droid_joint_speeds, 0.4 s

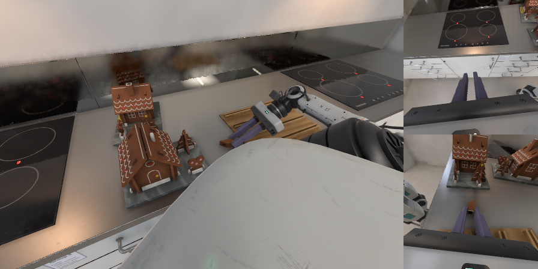R joints 123 133 -119 92 -57 83 -89, 260 -510 16, 53 61 -59, 76 -65 0, 22. L joints 67 110 -44 120 -65 69 -10, 394 411 245, 56 -26 -79, -43 -90 -1, 17. Torso joints 390. Base. Head -57 42. Camera 116 -70 457, 40 -62 -68, -84 -55 0

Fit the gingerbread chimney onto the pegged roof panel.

[-0.21, -0.04, 0.28, 0.29, -0.01, -0.06, 0.44, 0.84, 0.00, 0.00, 0.00, 0.00, 0.00, 0.00, 0.00, 0.87, 0.000, 0.000, 0.000, 0.000, 0.00, 0.00]
